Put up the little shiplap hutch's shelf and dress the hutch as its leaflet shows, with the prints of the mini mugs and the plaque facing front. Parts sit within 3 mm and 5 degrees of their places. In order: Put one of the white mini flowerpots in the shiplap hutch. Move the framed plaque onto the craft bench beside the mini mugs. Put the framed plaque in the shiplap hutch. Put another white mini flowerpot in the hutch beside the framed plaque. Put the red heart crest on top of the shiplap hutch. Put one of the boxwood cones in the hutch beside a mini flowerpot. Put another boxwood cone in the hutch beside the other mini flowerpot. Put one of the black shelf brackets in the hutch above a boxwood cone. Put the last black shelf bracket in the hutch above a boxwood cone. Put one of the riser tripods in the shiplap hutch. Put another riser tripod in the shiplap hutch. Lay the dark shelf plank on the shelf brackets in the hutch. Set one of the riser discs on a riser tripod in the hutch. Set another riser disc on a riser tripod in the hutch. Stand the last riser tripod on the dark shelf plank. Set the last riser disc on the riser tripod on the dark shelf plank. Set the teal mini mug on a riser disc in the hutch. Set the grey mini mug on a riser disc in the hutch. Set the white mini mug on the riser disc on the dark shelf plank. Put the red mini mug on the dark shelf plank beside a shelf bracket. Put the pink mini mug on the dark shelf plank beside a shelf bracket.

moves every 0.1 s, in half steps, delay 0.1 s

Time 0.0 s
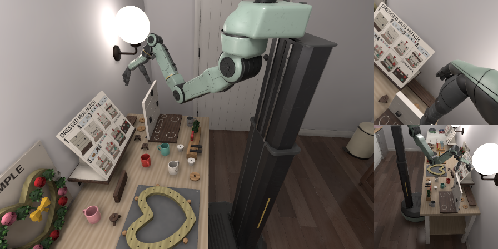C535 R423622535500600500401500490115t519487648i527625649m505626650r484626645e494617489

hold
R500496500
R500484500e500484500
R500468500e500468500
R501454498e499458502
R503450499e498456504
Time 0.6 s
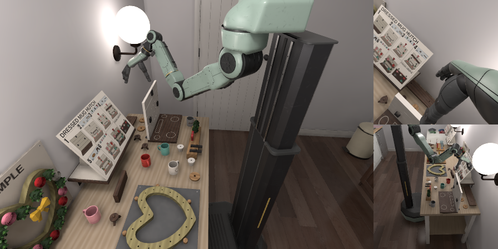C535 R423616535500600500401500490115t519487648i527625649m505626650r484626645e494611489

R500456500e499458502
R500462500e500462500
R500464500e500462500
R500462500e500462500
R500462500e500462500
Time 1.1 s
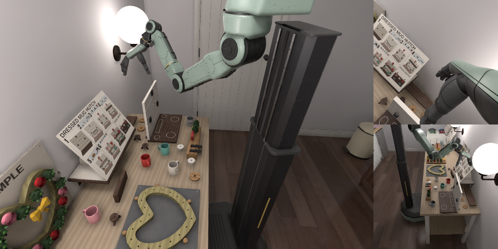C535 R423604535500600500401500490115t519487648i527625649m505626650r484626645e493599489

R501462498e501462498
R500472500e502466495
R500486500e502480496
hold
hold
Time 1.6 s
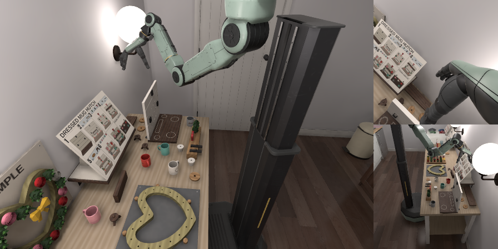C535 R423598535500600500401500490115t519487648i527625649m505626650r484626645e494593489

hold
hold
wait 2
Ri501500500m501500500r500482501
Ri503500500m502500500r500449490
Rm503500500r502426457
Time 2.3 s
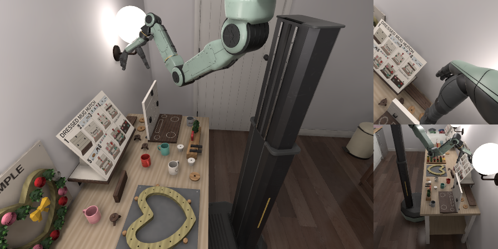C535 R423598535500600500401500490115t519487648i528625649m506626650r484616646e494593489

Rr503442438
Rr503474446
hold
Rr500500491
Rt500501500i500496501m500499500
